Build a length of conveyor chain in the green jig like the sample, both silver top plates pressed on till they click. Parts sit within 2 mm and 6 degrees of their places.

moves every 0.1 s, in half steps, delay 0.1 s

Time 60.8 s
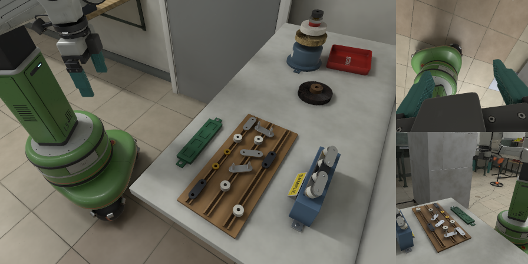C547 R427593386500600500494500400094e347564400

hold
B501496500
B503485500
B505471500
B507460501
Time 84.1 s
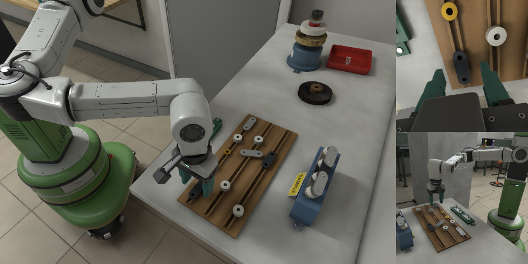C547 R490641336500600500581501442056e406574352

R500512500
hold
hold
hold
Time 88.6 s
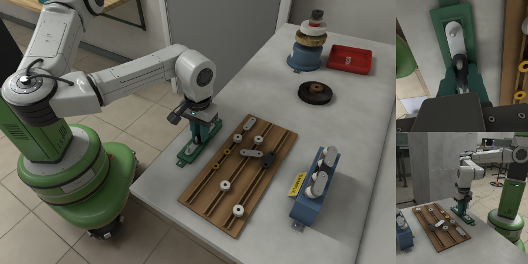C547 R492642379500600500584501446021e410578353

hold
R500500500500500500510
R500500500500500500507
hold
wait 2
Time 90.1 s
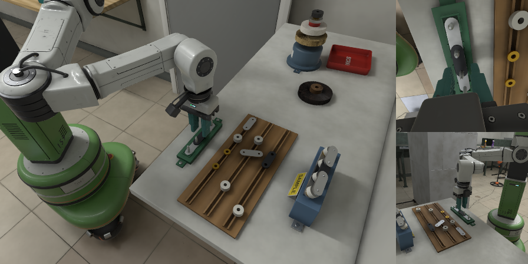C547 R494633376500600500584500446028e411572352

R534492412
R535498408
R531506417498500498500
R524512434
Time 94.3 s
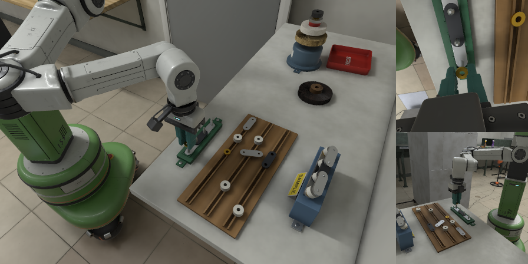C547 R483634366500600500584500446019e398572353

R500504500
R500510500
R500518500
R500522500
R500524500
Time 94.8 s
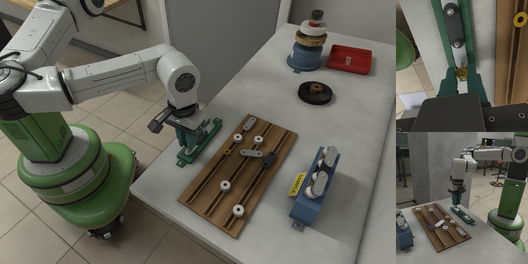C547 R483636366500600500584500446019e398573353

R500526500
R500524500
R500516500
R500508500
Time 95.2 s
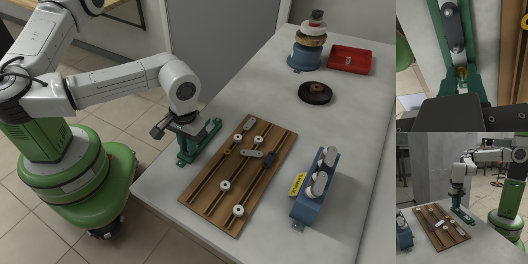C547 R484641366500600500584500446019e399577353

hold
hold
R500500500500500500510
hold
hold
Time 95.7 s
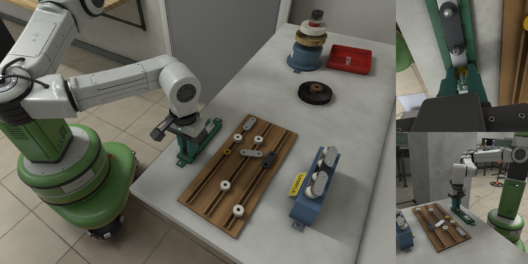C547 R484642366500600500584500446019e399577354

hold
hold
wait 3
R500484500
R500468500
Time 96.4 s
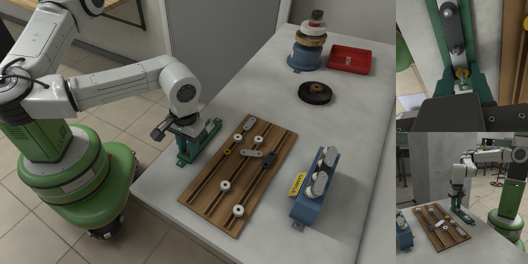C547 R484642366500600500584500446029e399577353

R502456500
R512454500
R541464500
R571478496e574480492
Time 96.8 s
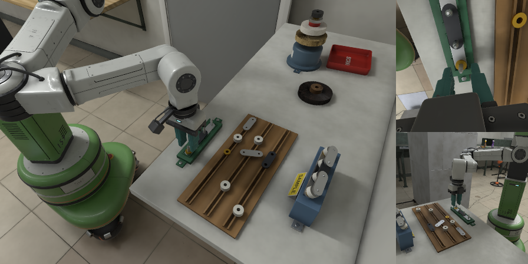C547 R486634366500600500584499445029e402572352

R591492495
R597498495
R587506495
R569512497
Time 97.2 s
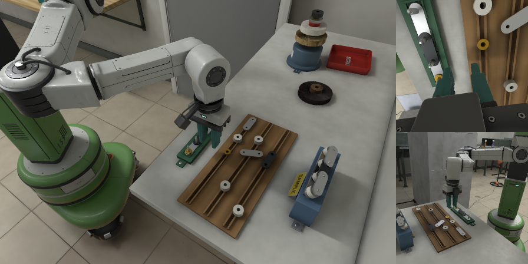C547 R504632366500600500584500446029e421571352

R538522497
R514526499
R502518500
hold
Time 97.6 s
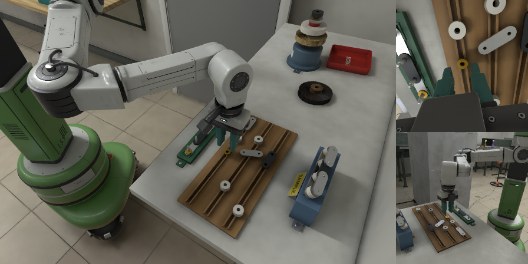C547 R511636365500600500584500446029e426574354

hold
hold
R500512500e500500500
R500524500
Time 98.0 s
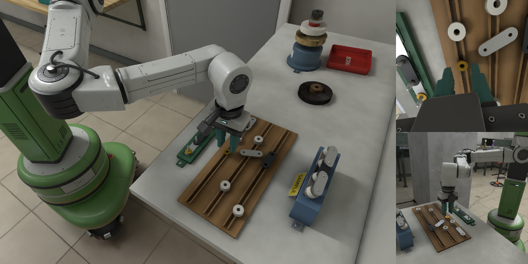C547 R511638365500600500584500446029e426574354

R500528500
R500524500
R500514500
hold
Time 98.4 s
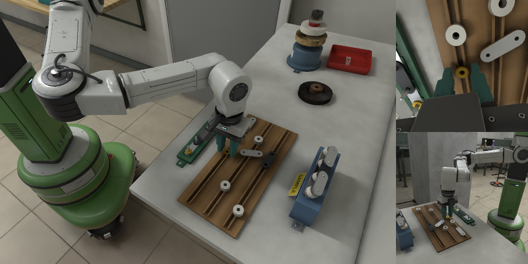C547 R511643365500600500584500446029e426577354

hold
R498500500500502500471
hold
hold
hold
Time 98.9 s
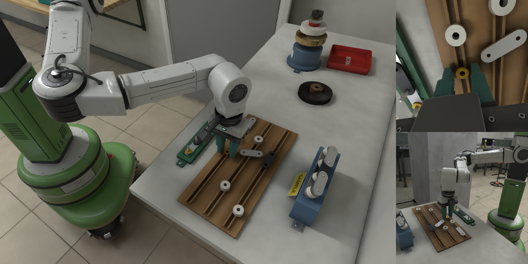C547 R511643365500600500583500445029e426577354

hold
hold
hold
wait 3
R500480500
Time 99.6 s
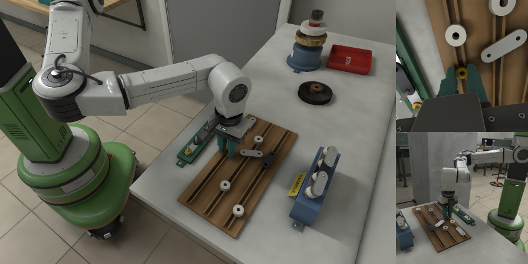C547 R511643365500600500583500445019e426577354

R500460502
R496448509
R490450524
R479464557e491480496
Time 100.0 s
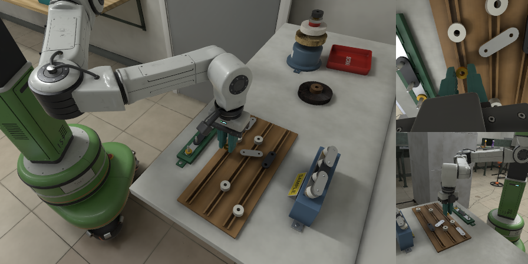C547 R511635366500600500583500445019e425572353

R468480588e491490498
R461494605e494502499
R463502601e500510502
R474514576
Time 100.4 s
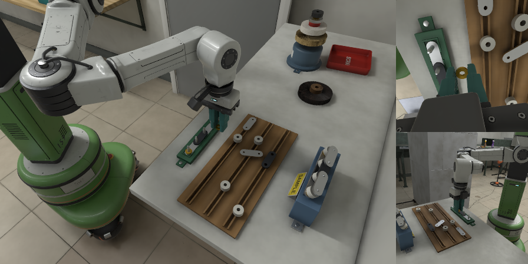C547 R504631384500600499583499445019e424572353

R484518546
R492514520
hold
hold
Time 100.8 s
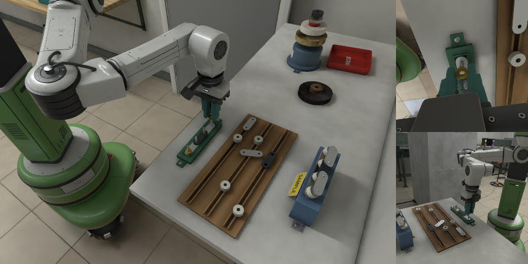C547 R501634393500600500583500445019e424574353

hold
R500504500
R500510500
R500518500
R500522500
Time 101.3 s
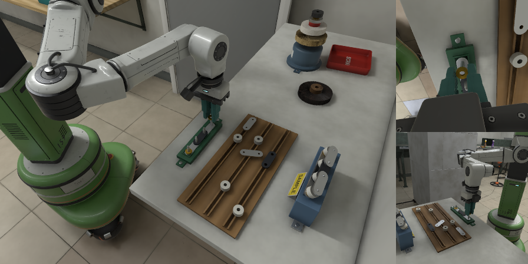C547 R501635393500600500583500445019e424575353

R500526500
R500526500
R500522500
R500516500
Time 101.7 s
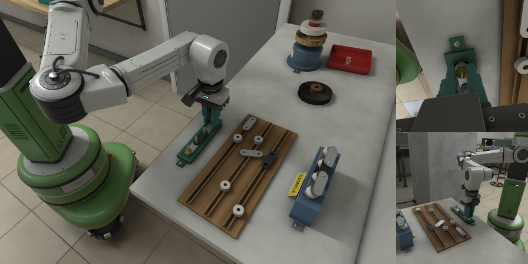C547 R501641393500600500583500445019e424579354

R500508500
hold
hold
R500500500500500500514
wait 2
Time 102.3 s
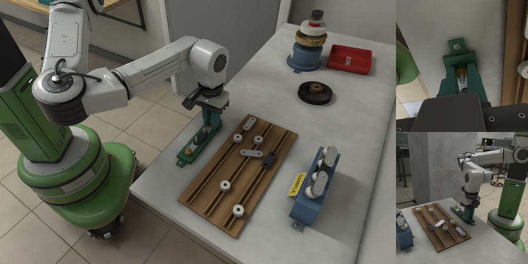C547 R501642393500600500583500445019e424580354

hold
hold
hold
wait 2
R498480500
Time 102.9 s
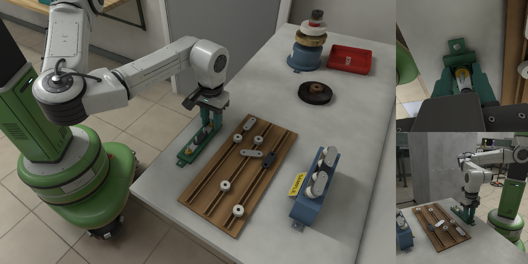C547 R501643393500600500583500445033e424580354

R500460498
R507450493
R519456484
R546470463e531472500
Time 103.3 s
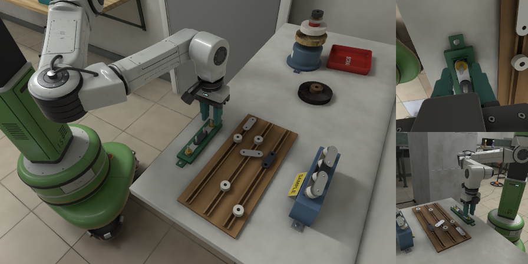C547 R502635392500600500583500445033e425575354

R569484444e544476504
R577498436
R570506441
R545518461
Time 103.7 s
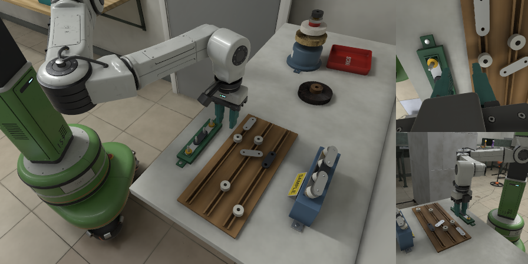C547 R516632381500600500583500445033e435572355

R521524482
R505518495
R500508500
hold
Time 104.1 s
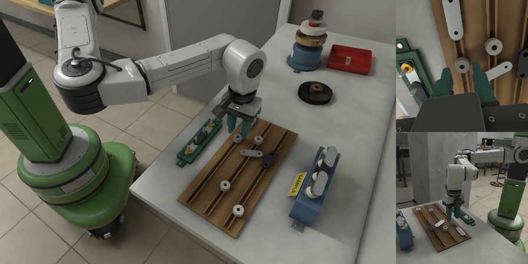C547 R520636377500600500583500445033e436574356

hold
hold
R500512500
R500526500
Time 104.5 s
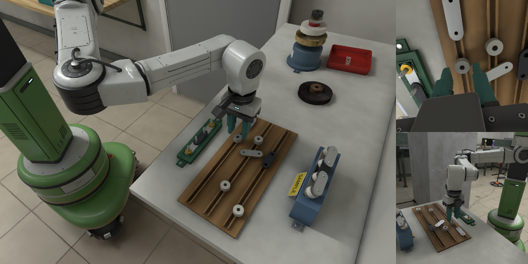C547 R520637377500600500583500445033e436574356

R500530502
R498524502
R500512500
R500504498
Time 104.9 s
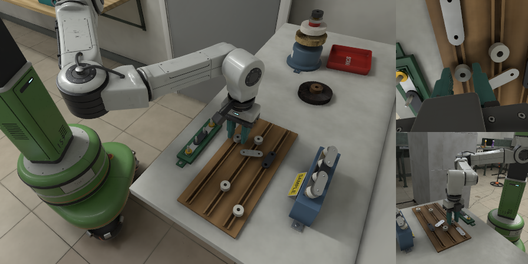C547 R520642377500600500584500445033e436577357

hold
hold
R500500500500500500467
hold
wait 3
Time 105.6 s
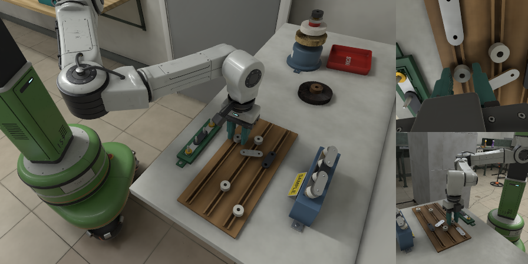C547 R520642377500600500583500445026e436577357

hold
hold
hold
R500482500
R498464502e501474496
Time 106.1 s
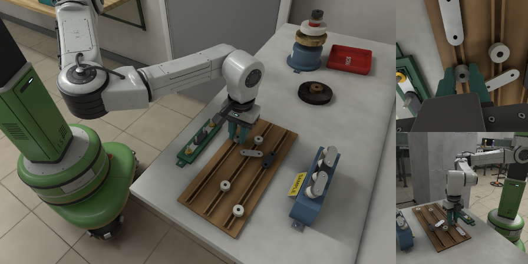C547 R520641377500600500583500445024e436577357

R495450505
R486450511
R463462530
R441476550
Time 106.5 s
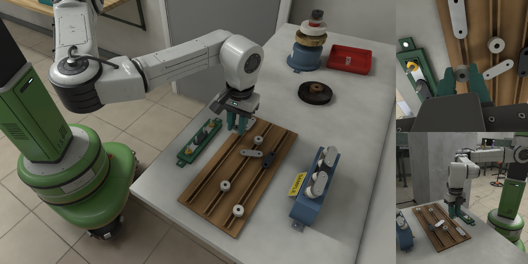C547 R516632380500600500583499445024e434572355

R426492561
R426504561e460504494
R446514545
R468518527
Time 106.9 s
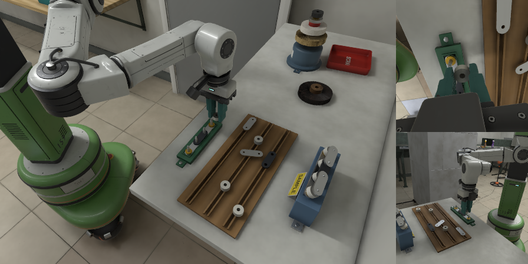C547 R503632391501600499584499445024e425573353

R486512513
hold
R500500500
hold
hold
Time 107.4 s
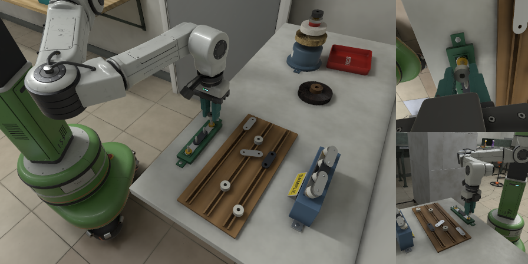C547 R501633393500600500583500445024e424574353

R500504500
R500510498
R500514498
R500518498
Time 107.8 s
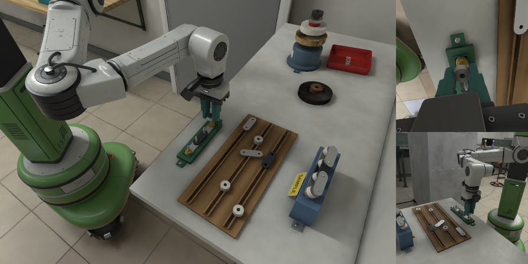C547 R501635392500600500583500445024e424575353

R500522500
R500524500
R500520500
R500514500
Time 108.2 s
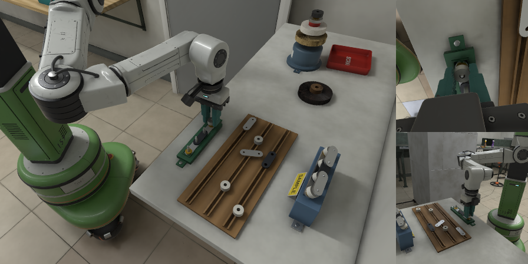C547 R501640392500600500584500445024e424578354

R500508500
R500502500
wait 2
R500500500500498500510
R500500500500498500509
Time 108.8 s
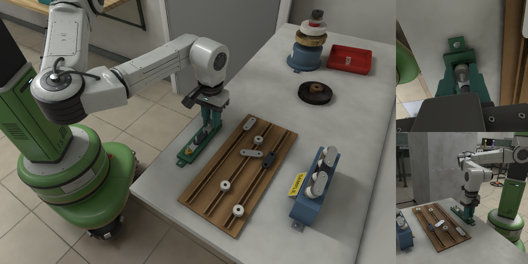C547 R501641392500600500584500445024e424579354

R500500500500500500500
hold
hold
hold
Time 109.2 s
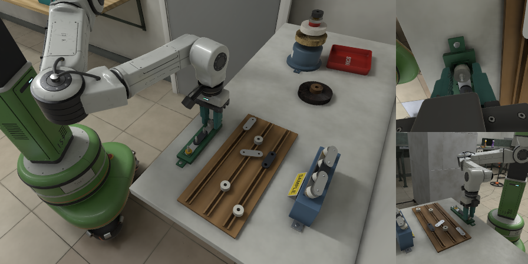C547 R501641392500600500584500445033e424579354

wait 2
R500480500
R502462500
R513456493
R529462484
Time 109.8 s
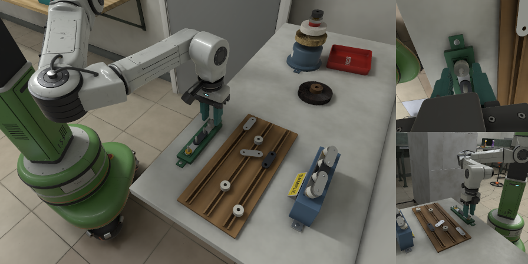C547 R502635392500600500584500445033e425575354

R559476468
R585488453e559480509
R599496446
R599498446500500500500
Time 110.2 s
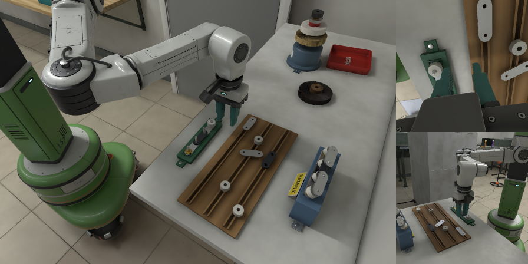C547 R515632385500600500584500445033e432572355

R594504449
R581510456
R552520472
R522526488e518506509
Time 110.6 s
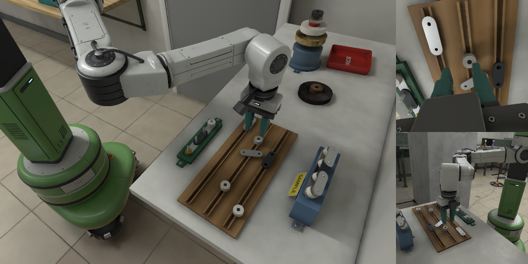C547 R534634375499600501584501445033e449572361

R505518495
hold
hold
hold
R498512500
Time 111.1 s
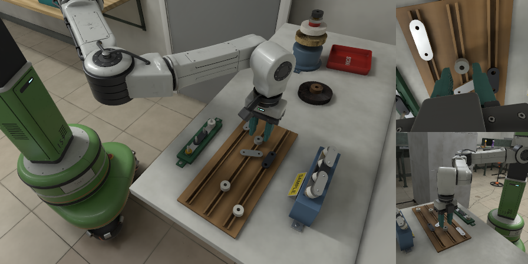C547 R535636374500600500584500445033e450572361

R500526500
R500530500
R500524502
R500514500
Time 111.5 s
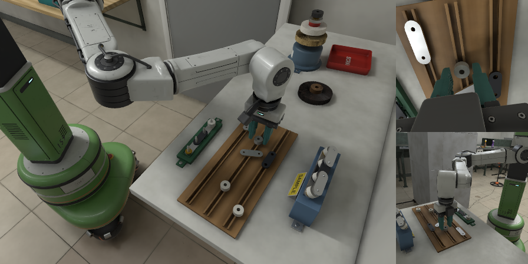C547 R535641374500600500584500445033e450576362

R500504500
hold
hold
hold
R500500500500500500467
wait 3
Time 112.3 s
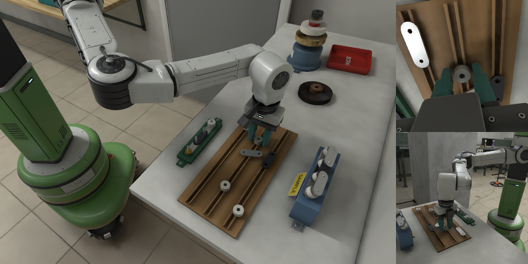C547 R535642374500600500584500445033e450576362

hold
hold
hold
hold
